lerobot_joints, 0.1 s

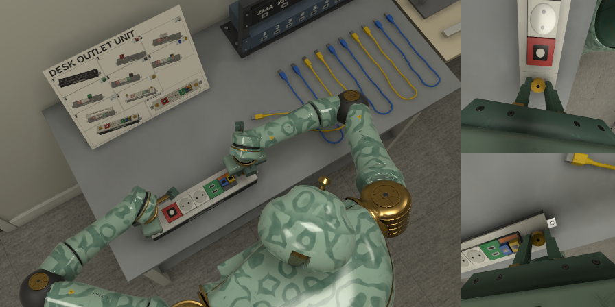R joints 76 29 -87 115 -148 111 56, 393 -81 65, 0 0 -100, -11 -99 0, 26. L joints 101 52 -116 124 -127 82 -48, 390 219 65, 0 -1 -100, -99 15 0, 26. Torso joints 288. Base. Camera 34 164 1430, 29 -16 -94, -50 -86 -1
{"right_j1.pos": 76.4, "right_j2.pos": 28.9, "right_j3.pos": -86.5, "right_j4.pos": 115.5, "right_j5.pos": -148.0, "right_j6.pos": 111.5, "right_j7.pos": 56.0, "right_grip.pos": 24, "left_j1.pos": 101.1, "left_j2.pos": 51.8, "left_j3.pos": -115.6, "left_j4.pos": 124.3, "left_j5.pos": -126.6, "left_j6.pos": 82.0, "left_j7.pos": -47.7, "left_grip.pos": 24, "t1.pos": 287.7, "forward.pos": 0.0, "left.pos": 0.0, "turn_left.pos": 0.0}

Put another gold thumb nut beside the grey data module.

{"right_j1.pos": 75.9, "right_j2.pos": 28.8, "right_j3.pos": -85.9, "right_j4.pos": 115.4, "right_j5.pos": -148.2, "right_j6.pos": 112.0, "right_j7.pos": 82.5, "right_grip.pos": 13, "left_j1.pos": 104.9, "left_j2.pos": 50.7, "left_j3.pos": -120.2, "left_j4.pos": 124.7, "left_j5.pos": -125.2, "left_j6.pos": 78.4, "left_j7.pos": -73.7, "left_grip.pos": 13, "t1.pos": 286.7, "forward.pos": 0.0, "left.pos": -0.1, "turn_left.pos": 0.0}
